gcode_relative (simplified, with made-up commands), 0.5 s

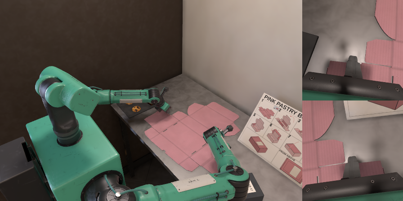R 761 -42 15, 51 4 -86, 9 -100 1, 0. L 719 399 15, 50 6 -86, 9 -100 -2, 0. Base. Camera -17 -638 1083, 41 68 -61, 83 -55 -7

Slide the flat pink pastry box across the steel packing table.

T1 G91 G1 X-70.0 Y17.4 Z0.0 A0.0 B0.0 C-3.1 S0.4
T2 G91 G1 X-46.5 Y18.2 Z-0.1 A-0.4 B-0.2 C-2.8 S0.2
